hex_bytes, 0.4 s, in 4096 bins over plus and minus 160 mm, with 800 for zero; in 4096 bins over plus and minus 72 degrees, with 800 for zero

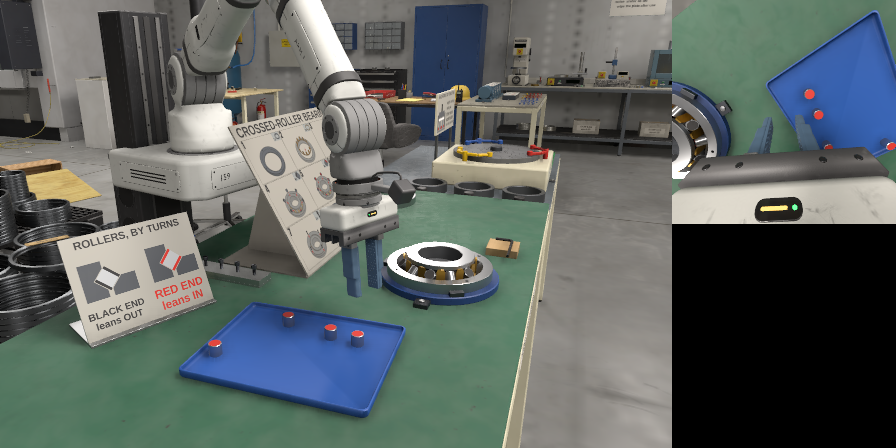R 39 318 689, 7 99 -7, -73 0 -68, 32. Base. Camera 389, 0 31 95, 100 1 0

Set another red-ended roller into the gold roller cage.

8BA9E789F82F8F572FB58800800800
